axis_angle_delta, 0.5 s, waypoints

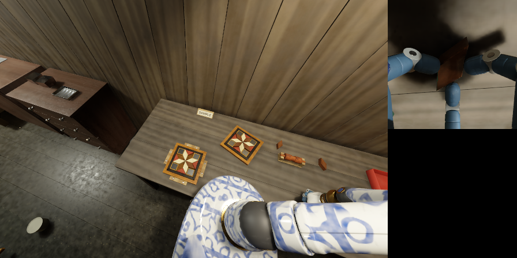R 244 -312 818, 0 -1 -100, 59 81 -1, 30, tips 0 -23 132, 19 12 132, -20 12 132. Base. Camera 7 175 1583, 52 19 -83, 34 -94 0

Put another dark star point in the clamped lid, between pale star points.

position: 0.0 0.0 1.8; gripper: 1.4; thumb: 0.0 0.2 0.0; index: -0.2 -0.2 0.0; middle: 0.2 -0.2 -0.1
base: 0.0 0.0 0.0
